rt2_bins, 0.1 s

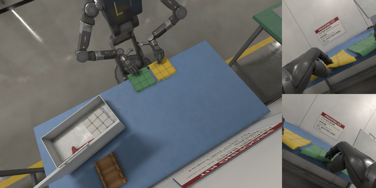R 388 -108 865, 70 17 -70, 71 0 71, 9, tips 15 28 124, 24 53 126, 6 52 126, -10 40 66, -21 39 59. L 391 98 866, 70 -17 -70, -71 0 -71, 5, tips 15 -32 125, 24 -51 126, 6 -52 126, -10 -40 66, -21 -39 60. Base. Camera 1015 -341 2019, -36 13 -92, 49 87 -6

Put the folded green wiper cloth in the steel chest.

0 128 128 128 128 128 128 245 128 128 128 128 126 127 128 127 128 128 128 128 128 128 128 128 128 128 128 128 128 254 128 124 127 127 127 128 128 126 127 128 128 128 128 128 128 128 128 128
